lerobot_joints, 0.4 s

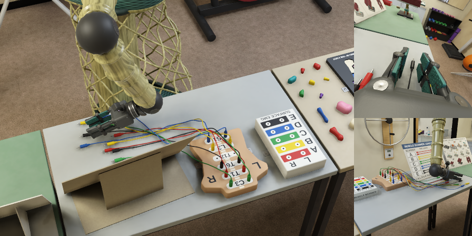R joints 108 55 2 123 83 88 -160, 223 -602 47, -69 -64 -35, -68 73 0, 32. Torso joints 765. Camera 1133 -1498 1464, -35 57 -74, 86 50 -2
{"j1.pos": 107.7, "j2.pos": 55.2, "j3.pos": 1.9, "j4.pos": 122.5, "j5.pos": 82.8, "j6.pos": 88.5, "j7.pos": -159.5, "grip.pos": 29, "t1.pos": 765.3}

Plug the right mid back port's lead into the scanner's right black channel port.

{"j1.pos": 107.3, "j2.pos": 55.6, "j3.pos": 1.9, "j4.pos": 122.4, "j5.pos": 82.3, "j6.pos": 88.0, "j7.pos": -159.4, "grip.pos": 29, "t1.pos": 766.0}
